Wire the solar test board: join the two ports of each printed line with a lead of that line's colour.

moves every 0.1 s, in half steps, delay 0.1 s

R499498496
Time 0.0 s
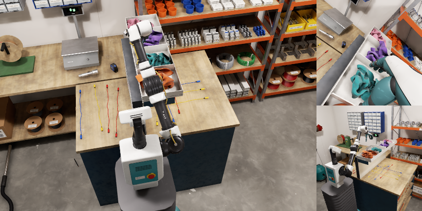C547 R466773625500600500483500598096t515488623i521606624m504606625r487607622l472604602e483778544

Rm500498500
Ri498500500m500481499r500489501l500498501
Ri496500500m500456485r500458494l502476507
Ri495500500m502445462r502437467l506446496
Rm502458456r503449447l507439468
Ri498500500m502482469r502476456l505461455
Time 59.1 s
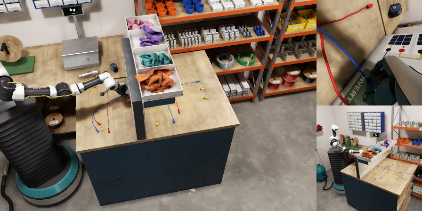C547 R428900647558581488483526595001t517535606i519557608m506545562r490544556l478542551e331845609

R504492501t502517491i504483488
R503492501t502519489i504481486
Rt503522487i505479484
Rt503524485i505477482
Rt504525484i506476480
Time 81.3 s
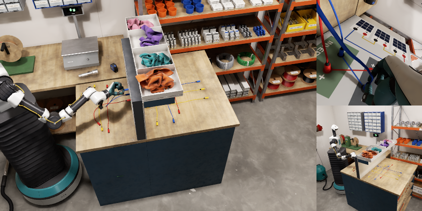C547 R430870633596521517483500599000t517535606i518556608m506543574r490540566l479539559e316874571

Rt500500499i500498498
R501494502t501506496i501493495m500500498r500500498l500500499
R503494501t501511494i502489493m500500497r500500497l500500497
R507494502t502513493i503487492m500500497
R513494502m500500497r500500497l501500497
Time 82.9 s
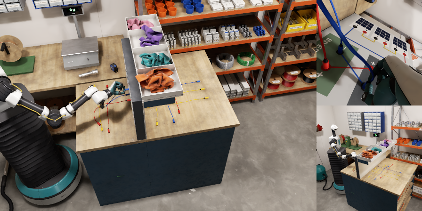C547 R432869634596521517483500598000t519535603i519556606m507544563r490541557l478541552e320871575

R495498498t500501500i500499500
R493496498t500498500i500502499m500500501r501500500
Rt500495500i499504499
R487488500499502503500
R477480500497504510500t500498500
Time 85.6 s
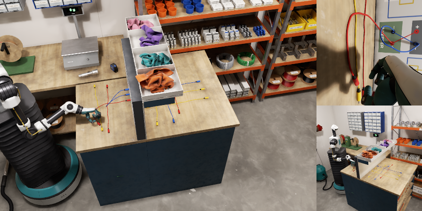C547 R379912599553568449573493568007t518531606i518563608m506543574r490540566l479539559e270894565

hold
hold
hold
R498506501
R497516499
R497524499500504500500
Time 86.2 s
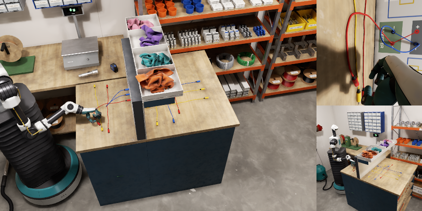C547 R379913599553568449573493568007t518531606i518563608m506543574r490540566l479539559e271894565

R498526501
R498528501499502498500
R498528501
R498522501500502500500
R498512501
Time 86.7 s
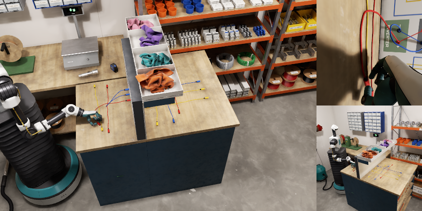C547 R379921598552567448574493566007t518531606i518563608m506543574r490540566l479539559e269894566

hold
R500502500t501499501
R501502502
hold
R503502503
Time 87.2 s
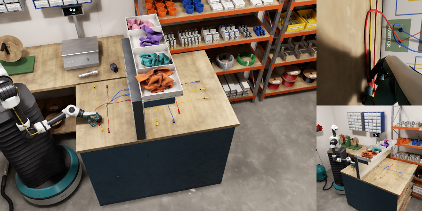C547 R379922598552568448575493566007t516531606i518564608m506543574r490540566l479539559e269894566

Rt502499501
hold
Rt503499502
hold
hold
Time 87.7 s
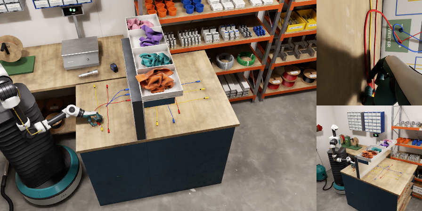C547 R379922599552568448575493566008t516531606i518563608m506543574r490540566l479539559e270894567

hold
Rt502504501i500495501
Rt501505500i500495500
Ri500495500
Ri501494499
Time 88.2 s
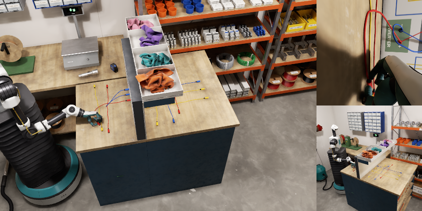C547 R379922599552568448575493566004t516533606i518561608m506543574r490540566l479539559e270894567

Rt501499500
R498502501498500501500t501503498i501494497m500501499
Rt503515492i504484490m500500497r500500498l500501498
Rt504524485i505477483r500500497l501500497
R496502501t505525483i506476481m500500497l501501497
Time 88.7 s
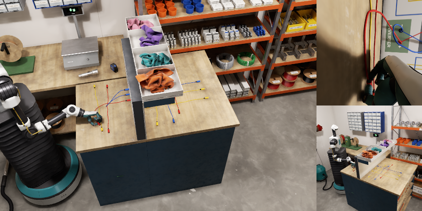C547 R380922599552567448575493566001t517534606i518558608m506543573r490540565l479539559e270894567

R492500507m500500497r500500497l501501498
R486498514t505526482i506475481m500500497r500500497l501500498
R482494519m500500497l500500498
R480492520m500500497r500500497l500500498
R488492515t504525483i506476482m500500497l500500498
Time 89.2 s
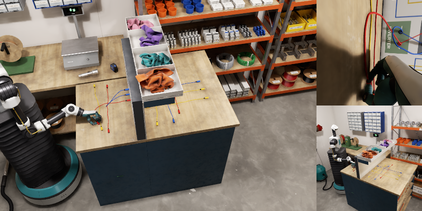C547 R378922600552567448575493566001t517535606i518558609m506543569r490540561l479540555e268895569

Rt503521486i505479485m500500497r500501497l500501498
Rt501517489i504483489m500500497r500501497l500501498
Rt500514492i503486492m501500497l500501498
R498496501m500501498r500501498
Rl500501499
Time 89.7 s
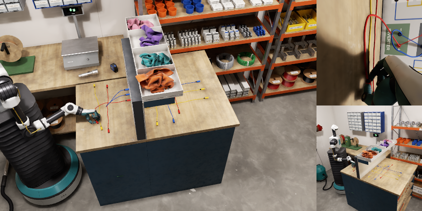C547 R376921603552567448575494566001t519534607i518557609m506543564r490541557l478541552e266895571

R498494501
R499486503m500501500r499502500
R503468508498498501500
R515438522496494506500
R526412542491488510500
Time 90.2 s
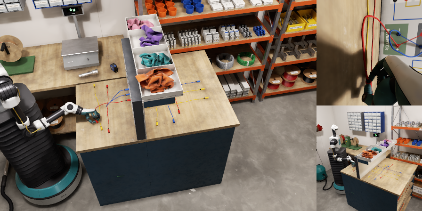C547 R376918603552567448575494566002t518534607i518557609m506545562r490543556l478542551e267895572

R538406563485480516500t501516491i503485491
R544410580482472521500t501514492i503486492
R549416587482464521500
R551418588483456519500t501517490i503484490
R556420584487450516500t502520487i504482487
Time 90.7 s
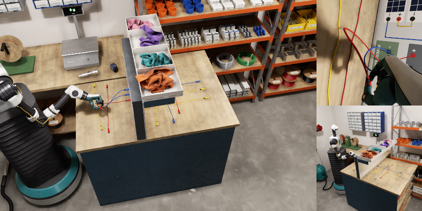C547 R386896619553568450559513580002t518534607i518557609m506545562r490543556l478542551e285891591

R562422577490448512500t502522485i505480485
R570426570492444507500t503524483i505478483
R580434562494442502500t503527481i506476481
R593442551497442499500t503528480i506475480
R597454539499446496500i506475479
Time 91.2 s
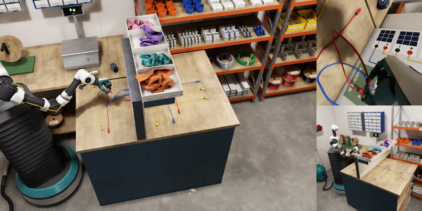C547 R402879638564570468519525595002t519534607i518557609m506545562r490543556l478542551e310875603

R581468524502458493500
R555484512502472495500
R527494503
R507494502501496497500t503525481i506476481
Rt502523483i505478483
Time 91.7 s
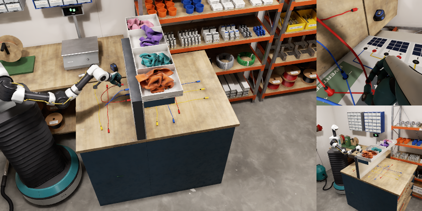C547 R424871647574567494484526595002t519534608i519557609m506545562r490543556l478542551e326859603

Rt501519487i504482487m500501499r500501498l500501499
R497498499t500515491i503486491
Rt501514491r500500499
R497498497l500499501
hold
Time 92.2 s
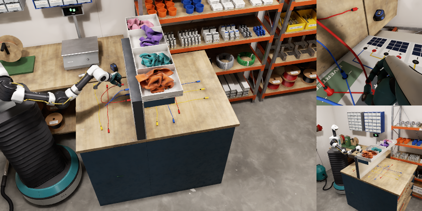C547 R424871647574567494484526595002t519534608i519557609m506546561r490544554l478543550e325859603

Rm500499501r500500501l501499501
hold
hold
R503496501500496500500
R508494504500494500500
R511492502500492500500
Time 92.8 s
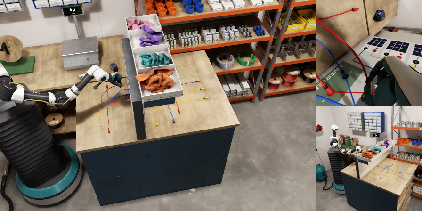C547 R424871647574567495483526595002t519534607i519557609m506545562r490543556l478542551e326859602

R511494502500494500500
R507496502499496498500
R503496503
R505496502
R507494502
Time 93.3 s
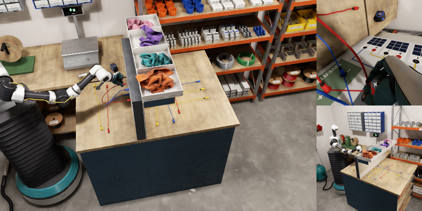C547 R427871648575567498479527594002t519534607i519557609m506545562r490543556l478542551e328855603

R504496501
hold
hold
hold
hold
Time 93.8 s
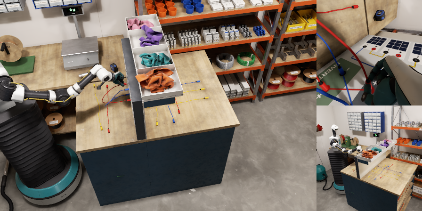C547 R428871648575567498479527594002t519534607i519557609m506545562r490543556l478542551e329854603

R498494501501502502500
R501494502499502504500
R501494504
R503496501t501514492
R503496501t501516491
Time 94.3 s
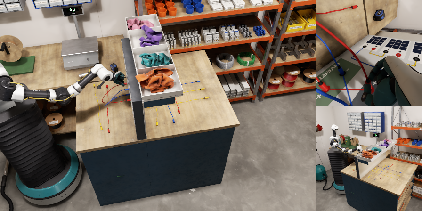C547 R429871648573568497479526594002t519534607i519557609m506545562r490543556l478542551e329852604

R504496501t501518489i503483489
Rt502521487i504481487
R503496501t502523485i504479484
Rt503526483i505477482
Rt503528480i506475480
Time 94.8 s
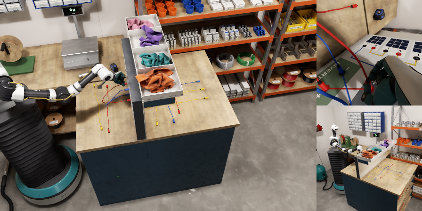C547 R430871649573568497479526594002t519534607i519557609m506545562r490543556l478542551e330851605

hold
R498496501500502500500
R501494502
R503494501
R504494501
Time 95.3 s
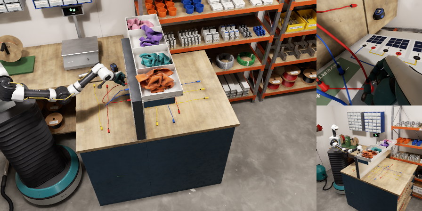C547 R430870649573568497480526594002t519534608i518557609m506545562r490543556l478542551e330851605

hold
hold
R499496498500500500500t502522486i505480486
R494498496501500497500t500508496i501492496
R490502495503496480500t500499500i500501500
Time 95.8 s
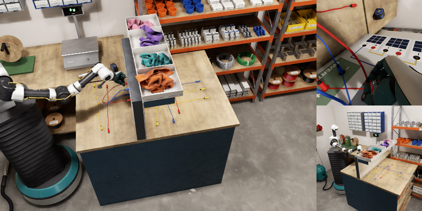C547 R430870649573568497480526594002t519534608i518557609m506545562r490543556l478542551e330850605

R485504495507492461500t501497500i500503500
R481502494510490452500t501494500i500505500
R480502497511490447500t500493501i499508499m500499505r500498504l500499504
R482502498511490447500t498497499i499506499m500498507r500499503l500499503
R485502499508490452500t498500499i499503499m500499509r500498507l501498505
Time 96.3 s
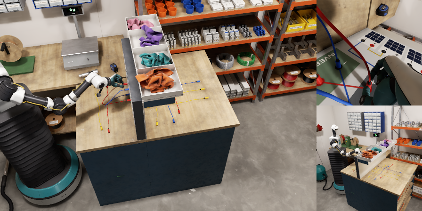C547 R428871648592538507483526595011t520528608i518564608m506544565r490542558l478541553e321868596

R489500500505494468500m500500506r500499504l500500503
R494498500t499501499i500499500m500500505r500500504l500500503
Rm500500502r500500502l500500503
Rt500501500m500500502r500500502l500500502
hold
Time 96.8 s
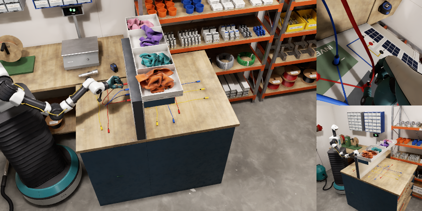C547 R427871648597520511484526595010t517529606i517565608m506543573r490541563l478540557e315875591

Rr500500502l501500501
Rr500499501
R496494501r500499501
Rl500499501
hold
R496496501
hold
Rt500505500i501495500
R499498503
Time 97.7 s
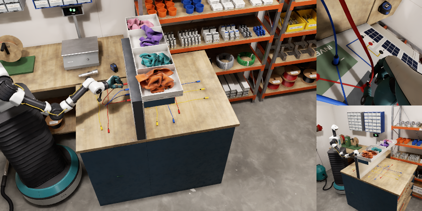C547 R427871648597520511484526595009t518530607i517565608m506543574r490540566l478539560e315875591

Ri501495500
Ri501495500
R498496501i500495500
Rt500496500i500495500
Ri500495500
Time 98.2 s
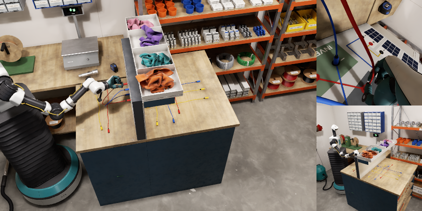C547 R427871648597520511484526595000t518534607i519556608m506543574r490540566l478539560e315875591

Rt500499500i500499500
R498494501t500505498i500498498m500500499r500500499l501500499
R498492501t501510496i502494496m500500497r500500497l501500497
R503492501t501513493i502490493
R507494502t501513494i502489493m500500497r500500497l501500497
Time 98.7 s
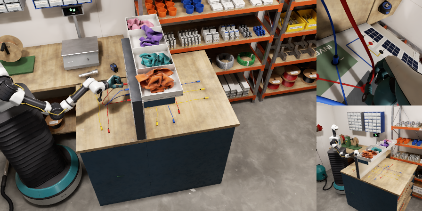C547 R427870648597520511484526595000t518535606i520554607m506543572r490540564l479539558e315874591

R513494502m500500497r500500497l501500497
R520496501m500500497
R524496502m500500497r500500497l500500498
R529498502m500500497r500500497l500500498
R529498502
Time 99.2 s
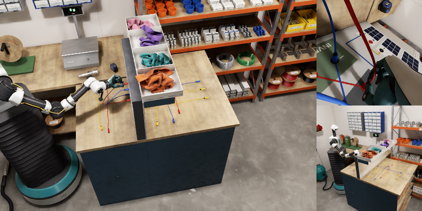C547 R429870649597520511484526595000t518535605i520555607m506543568r490540560l479539554e317872592

R535498502499500498500m500500497r500501498l500501498
R537498503
hold
Rt501511497m500501498r499501499l500501499
hold
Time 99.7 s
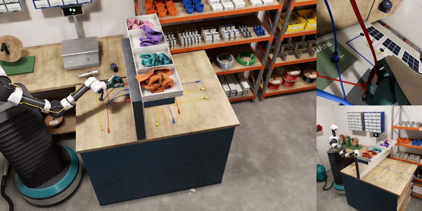C547 R430870648597520511483526595000t518536603i520556605m506544564r490541557l478541552e318871593

hold
R513498502t500506499i500493498
R497498497t500500501i500499500m500499501r501500500l500499500
R495496498t500497501i500502500
R495494498501500502500t501496500i501503500
R489488498501500508500i500503500
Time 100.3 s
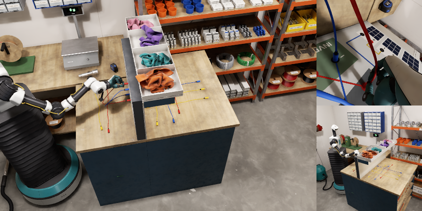C547 R430870648597520511484526595000t518535603i519557605m506543564r491541557l478540551e317873592

R480478497504502518500t500499499
R462476478510506535500t500500501i500503501m500500503r499499502l501500502
R451484454514508550500t500499502i499503502m500500506r499499504l501499505
R445496426515510558500i499503502m500500506l500500504
R447508407515510558500m500500506r500500506l500500502
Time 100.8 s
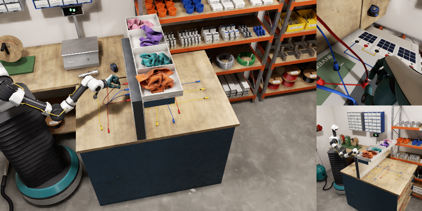C547 R423868643591541510482516597005t518533604i519561606m506543567r490540559l479540553e318872587

R450522391513510559500t499499501i499501500m500500505l500500502
R454526385509510560500i499501500r500500504
R456528384507512559500
R455530387504512558500l500500502
R447532389502514557500t500499500r500500501
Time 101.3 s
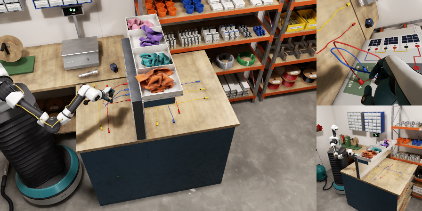C547 R409876613555583508490497599007t517531606i518564607m506543574r490540565l478539557e321864554

R442530393502514557500
R432528401497514556500l501500501
R425526410493514558500
R422518426491514558500
R426510444489516557500
